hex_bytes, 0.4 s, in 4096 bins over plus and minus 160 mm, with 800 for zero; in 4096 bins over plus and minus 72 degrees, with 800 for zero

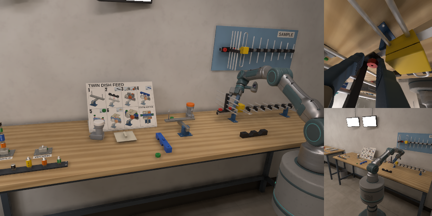R 524 532 1607, -34 82 -46, 80 0 -60, 36. Base. Camera 631, 2 33 94, 100 -5 0

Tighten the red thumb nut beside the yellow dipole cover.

78C7F1830A78801B76C407FE8007FF
